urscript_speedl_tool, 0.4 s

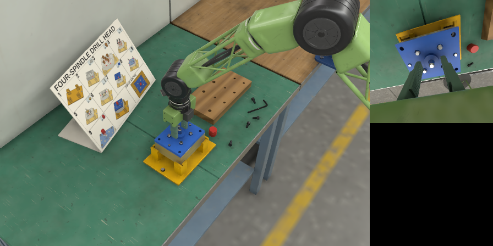R -15 1077 900, -1 100 0, 61 0 79, 43. Base. Camera 1202, 0 75 66, 100 0 0

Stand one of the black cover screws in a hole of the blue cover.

speedl(in_tool([0.000, 0.000, -0.031, 0.00, 0.00, 0.00]), a=5)
rq_move(151)
set_base([0.000, 0.000, 0.000])
